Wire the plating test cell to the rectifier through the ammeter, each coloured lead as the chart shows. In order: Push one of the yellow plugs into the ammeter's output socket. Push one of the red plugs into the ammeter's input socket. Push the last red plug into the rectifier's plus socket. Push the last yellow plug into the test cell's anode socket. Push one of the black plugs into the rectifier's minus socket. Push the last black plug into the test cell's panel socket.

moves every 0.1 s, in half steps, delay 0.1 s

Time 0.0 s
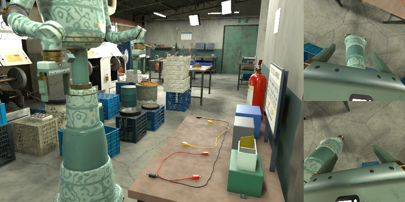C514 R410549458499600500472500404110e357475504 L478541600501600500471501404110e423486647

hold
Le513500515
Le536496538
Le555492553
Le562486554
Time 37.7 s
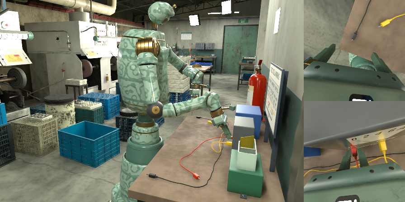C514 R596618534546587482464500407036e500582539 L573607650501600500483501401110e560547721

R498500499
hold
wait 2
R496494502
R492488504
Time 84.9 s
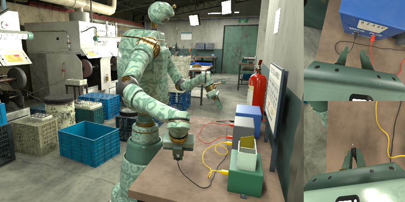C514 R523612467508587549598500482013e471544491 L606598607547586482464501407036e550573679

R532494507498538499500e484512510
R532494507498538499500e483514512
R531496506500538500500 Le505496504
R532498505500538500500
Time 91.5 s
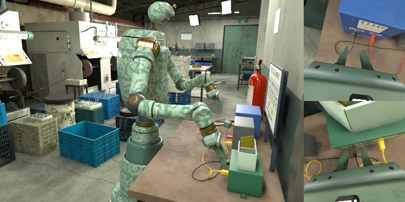C514 R570616468546587482464500407036e479566508 L606599607547586482464501407036e551573680

R462454513
R451446517
R446446521e442482503
R448454520
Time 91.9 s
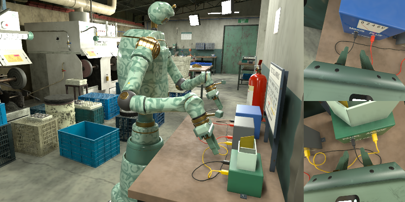C514 R561606471546587481464499407036e469563506 L606599607547586482464501407036e551573680

R460466515
R473478509
R486490505
R496496502
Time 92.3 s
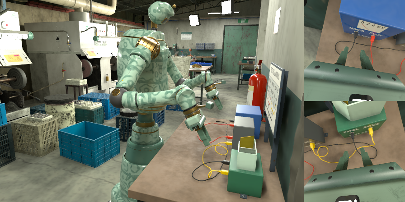C514 R553599474546587481464499407036e460560508 L606599607547586482464501407036e551573680

hold
hold
hold
hold
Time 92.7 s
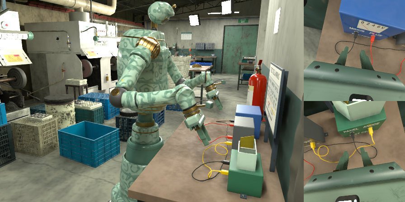C514 R553599474546587482464500407036e460560508 L606599607547586482464501407036e551573680

hold
hold
hold
hold
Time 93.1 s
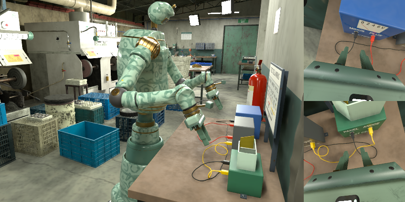C514 R553599474546587482464500407036e460560508 L606599607547586482464501407036e551573680

done
